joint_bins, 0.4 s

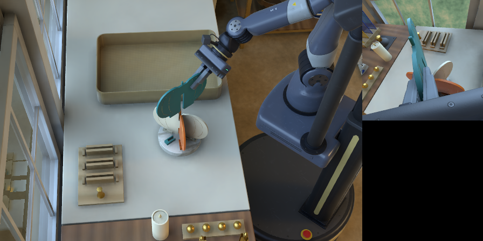R joints -36 5 117 -108 -34 -94, 323 337 279, 19 79 -58, 97 -24 -1, 6. Torso joints 470. Base. Camera -282 1224 1673, 33 -45 -83, -79 -61 2

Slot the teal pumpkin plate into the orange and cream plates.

126 134 132 140 133 112 0 128 128 128 128
